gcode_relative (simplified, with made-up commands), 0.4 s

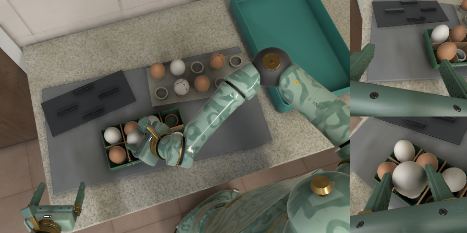R 453 123 155, 64 31 -70, 44 -90 1, 51. L 448 365 172, 69 -48 -54, -57 -82 0, 100. Base. Camera 188 166 1044, 27 -19 -94, -58 -81 0

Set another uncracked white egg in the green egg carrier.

T1 G91 G1 X-3.4 Y5.9 Z-3.1 A0.0 B0.0 C0.0 S49.0
